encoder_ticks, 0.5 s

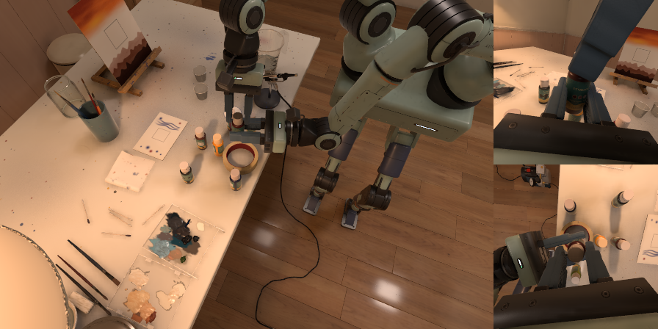R joints 44 -2 18 114 -4 39 136, 306 -371 182, 27 6 -96, 27 -96 2, 31. L joints -57 71 -18 95 156 66 7, 312 -378 132, 34 -94 0, -94 -34 0, 28. Torso joints 274. Camera 708 -182 713, -47 -20 -86, -39 92 0
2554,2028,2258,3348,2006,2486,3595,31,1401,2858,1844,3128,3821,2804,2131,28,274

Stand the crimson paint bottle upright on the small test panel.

2561,2001,2225,3391,2129,2427,3465,24,1401,2857,1844,3129,3821,2804,2130,21,274
